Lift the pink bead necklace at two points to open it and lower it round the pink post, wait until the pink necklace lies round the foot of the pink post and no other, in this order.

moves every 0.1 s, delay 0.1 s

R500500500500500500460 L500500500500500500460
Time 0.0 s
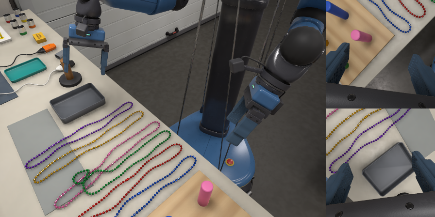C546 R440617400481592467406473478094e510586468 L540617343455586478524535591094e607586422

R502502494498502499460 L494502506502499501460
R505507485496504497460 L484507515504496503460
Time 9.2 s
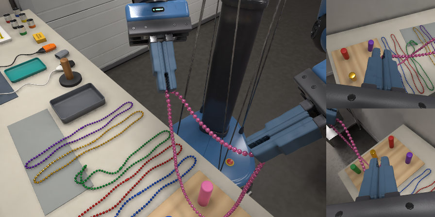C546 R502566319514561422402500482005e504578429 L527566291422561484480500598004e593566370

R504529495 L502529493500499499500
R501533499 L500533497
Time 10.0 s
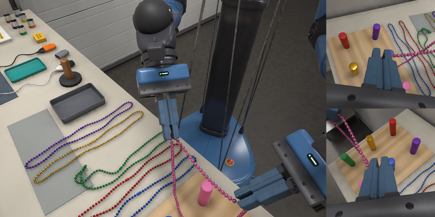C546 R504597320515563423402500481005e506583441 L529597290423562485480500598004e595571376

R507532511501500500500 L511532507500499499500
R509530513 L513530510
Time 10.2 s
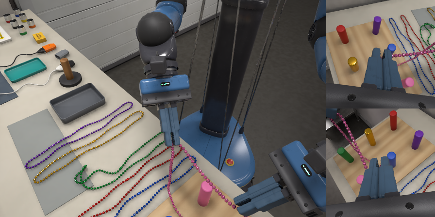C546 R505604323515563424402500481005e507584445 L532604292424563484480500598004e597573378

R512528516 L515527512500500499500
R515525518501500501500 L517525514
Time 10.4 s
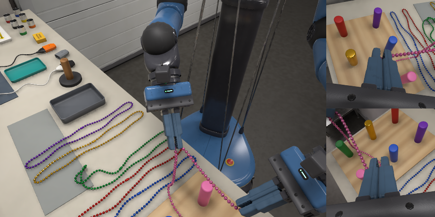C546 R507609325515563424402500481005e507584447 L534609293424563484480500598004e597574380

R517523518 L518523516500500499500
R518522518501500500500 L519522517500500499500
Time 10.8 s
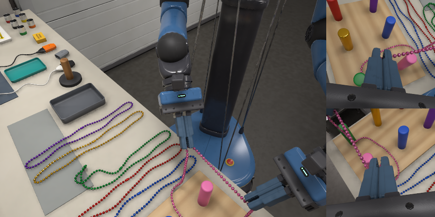C546 R514620333514564425402500481005e509586456 L542620301425564484480500598004e601578387

R514527511 L511527515
R512529508501500500500 L508530513500500499500
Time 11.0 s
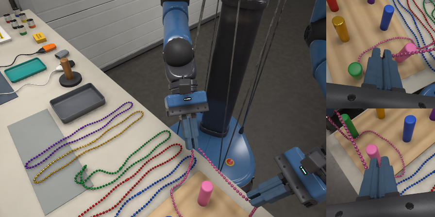C546 R518625336514565425402500482005e510586459 L545625304425565485480500598004e603580391

R510532505 L505532511
R508534503501500500500 L502533509500500499500
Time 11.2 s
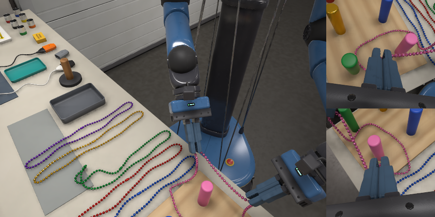C546 R520632337514565426402500482005e510586460 L547632307426565485480500598004e603581393

R507533502 L501533508
R506530501 L501531507500500499500
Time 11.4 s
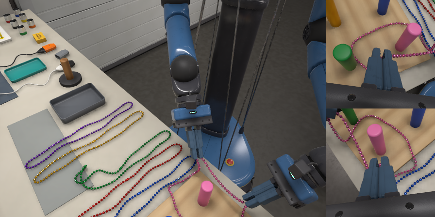C546 R522640338514566426402500482005e510586460 L547640309426566485480500598004e603581394

R505528501501500500500 L501529506
R505526501 L500526505500500499500
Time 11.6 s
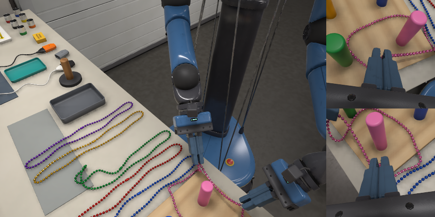C546 R524648338514566426402500482005e510586457 L547648310426566485480500598004e603580393

R504522501 L500521505
R503517501 L500517504500500499500
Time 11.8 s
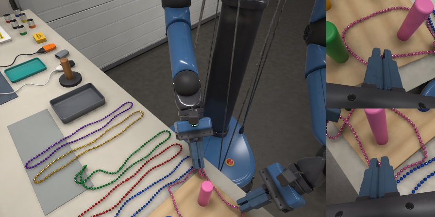C546 R524652338514567427402500482005e510586456 L547652311427566485480500598004e603580392

R502514501 L500514503
R502512501 L500511503
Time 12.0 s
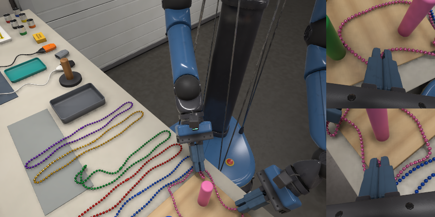C546 R525656338514566427402500482005e511586455 L547656312427567485480500598004e603580391

R501507500 L501507502
R501502500501500501500
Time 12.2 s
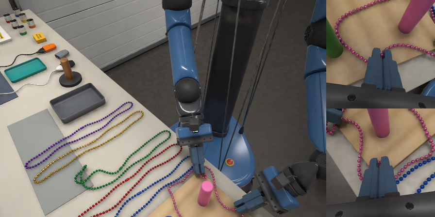C546 R525658338514567427402500482005e511585454 L547658313427567485480500598004e602579390

L500500500
R500499500500500500500
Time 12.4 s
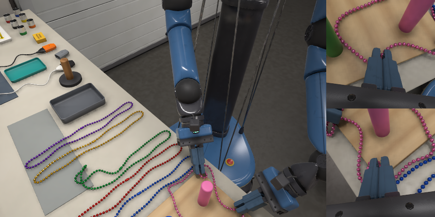C546 R525658338513567427402500482005e511585453 L547658313427567485480500598004e602579390

hold
hold
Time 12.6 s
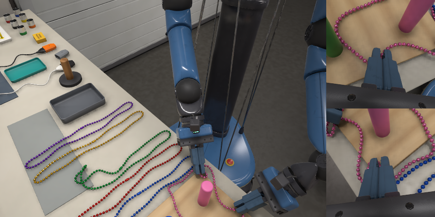C546 R525658338514567427402500482005e511585453 L547658313427567485480500598004e602579390

hold
R500500501500500500524 L500500500500500500524
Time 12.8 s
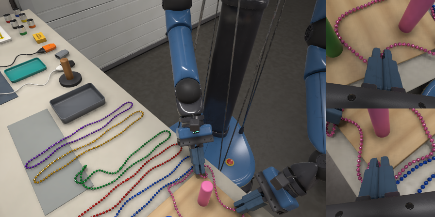C546 R525658338514567427402500482005e511585453 L547658313427567485480500598004e602579390

hold
R500500500
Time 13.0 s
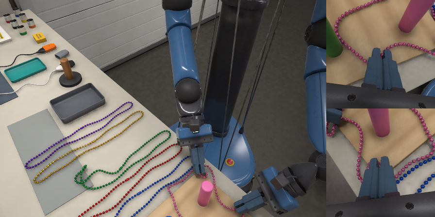C546 R525658338514567427402500482015e511585453 L547658313427567485480500598008e602579390

hold
hold
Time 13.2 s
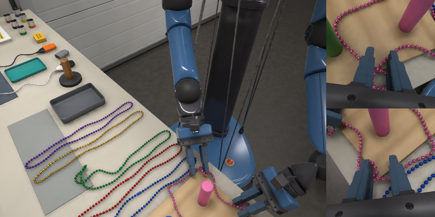C546 R525658338514567427402500482029e511585453 L547658313427567485480500598028e602579389

hold
R500497500 L500497500
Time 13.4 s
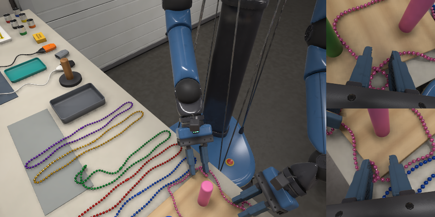C546 R525658338514567427402500482029e511585453 L547658313427567485480500598028e602579389

R500489500 L500489500
R500481500 L500481501
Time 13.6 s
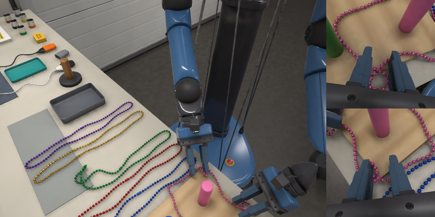C546 R525656338514567427402500482029e511585454 L547656312427567485480500598028e603580391

R500473501 L500473501
R499467502500499500540 L501467499500501500540
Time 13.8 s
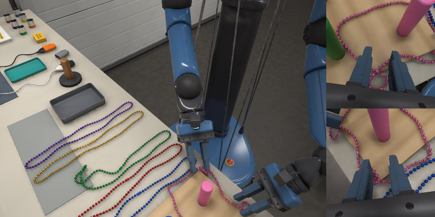C546 R525652338514567427402500482029e511586455 L547652313427567485480500598028e603580393

R498462503500497500540 L503462497500503500540
R496458505500495500540 L504457496500505500540
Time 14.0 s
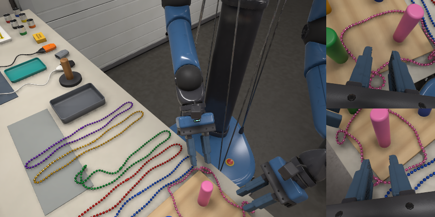C546 R525642339515567427402500480033e510586459 L548642312427567486482500598038e604582396

R495454506500494500540 L505454494500506500540
R495452506500494500540 L506452493500506501540
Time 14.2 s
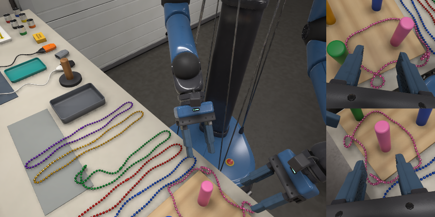C546 R524635340517567428403500476054e510586461 L549635311427567489485500599060e604582396

R494452507500494500532 L506452493501506501527
R495454507500494500500 L506454494501507500500
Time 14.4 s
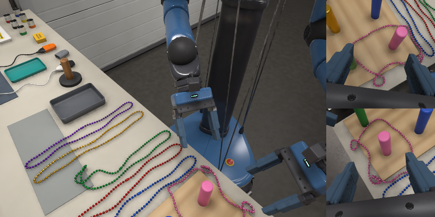C546 R522621342521567429404500471090e510586464 L550621309426567493491500600094e604581393

R496460506500494500500 L505460495500506500500
R497470504500496500500 L504470496500504500500
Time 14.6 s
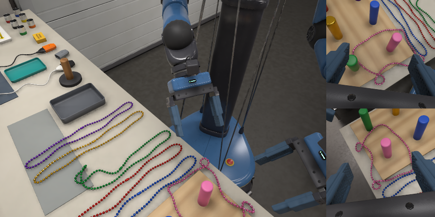C546 R522614343524567430405500468094e510586464 L551614308426567496494500600094e604580391

R498485501500498500500 L502485498
L500495499
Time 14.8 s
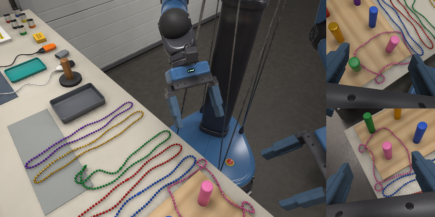C546 R521608344526567430406500465094e509586463 L552608308426567498497500600094e605579388

hold
hold
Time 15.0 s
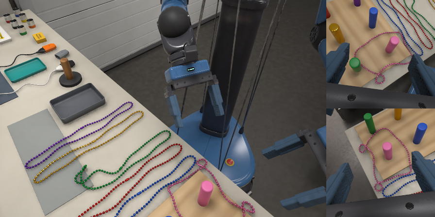C546 R521609344526567431406500465094e509586463 L552608308426567498497500600094e605579388

hold
hold
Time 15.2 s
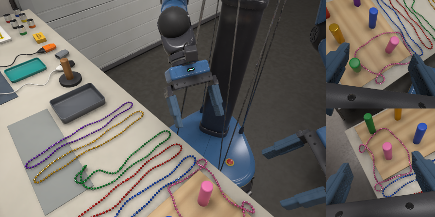C546 R521609344526567430406500465094e509586463 L552608308426567498497500600094e605578388

hold
hold
